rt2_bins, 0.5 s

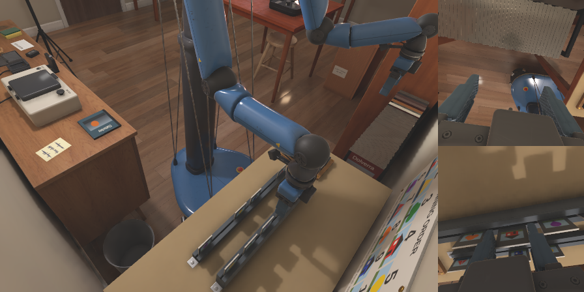R 526 -278 109, 0 1 -100, 0 -100 -1, 49. L 529 366 205, 0 0 -100, 0 -100 0, 94. Base. Camera 626 -699 739, -44 52 -73, 72 69 5

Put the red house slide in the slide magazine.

0 117 166 169 128 128 128 131 128 128 128 128 128 128 0 128 128 128
